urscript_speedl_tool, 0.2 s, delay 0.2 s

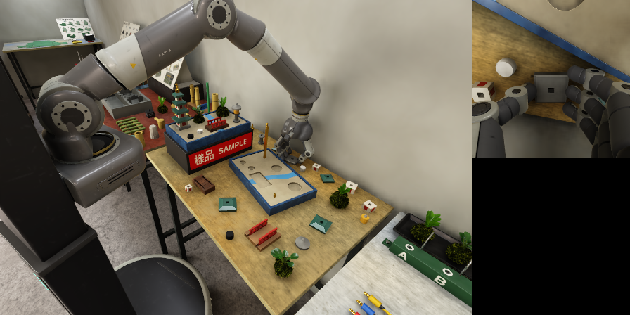R 236 555 825, 1 100 7, -78 -4 63, 41, tips 0 -33 175, 30 31 178, 0 31 178, -30 30 178. Base. Camera 581, 0 56 83, 100 0 0

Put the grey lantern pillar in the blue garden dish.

speedl(in_tool([0.022, 0.008, 0.003, 0.03, -0.01, 0.61]), a=5)
rq_move(194)
set_thumb([0.000, 0.000, 0.000])
set_index([0.000, 0.000, 0.000])
set_middle([0.000, 0.000, 0.000])
set_ring([0.000, 0.000, 0.000])
set_base([0.000, 0.000, 0.00])
